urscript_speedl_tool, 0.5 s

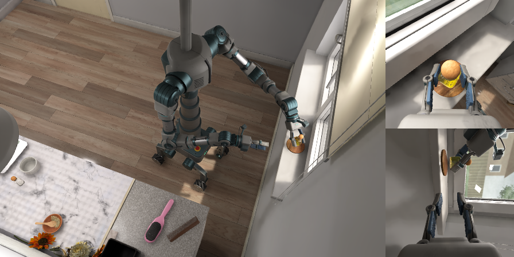R 382 1332 634, 98 13 -15, 13 -99 -2, 33. L 570 1333 657, 31 66 -68, -91 -1 -42, 42. Base. Camera 1510, 0 87 49, 100 0 0

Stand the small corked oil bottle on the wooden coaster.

speedl(in_tool([-0.001, 0.000, -0.001, 0.00, 0.00, 0.01]), a=5) # right
rq_move(166) # right
speedl(in_tool([0.000, 0.000, 0.010, 0.00, 0.00, 0.00]), a=5) # left
rq_move(169) # left
set_base([0.000, 0.000, 0.000])
